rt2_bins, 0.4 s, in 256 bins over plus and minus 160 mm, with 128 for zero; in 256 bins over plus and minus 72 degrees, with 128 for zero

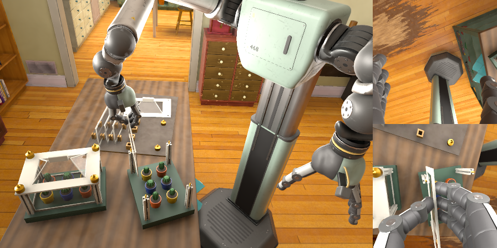R 577 -194 300, -24 -8 -97, -89 42 19, 0, tips 0 -9 144, 23 7 146, 0 7 146, -23 6 146. L 448 383 377, -1 0 -100, 40 -92 0, 126, tips 0 76 145, 23 -74 147, 0 -74 147, -23 -74 147. Base. Camera 931 440 847, -56 -56 -61, -74 67 6

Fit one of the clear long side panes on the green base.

0 134 161 110 128 128 132 255 128 128 128 128 128 128 128 128 128 128 128 128 128 128 128 128 128 128 0 128 128 128 128 128 128 128 128 128 128 128 128 128 128 128
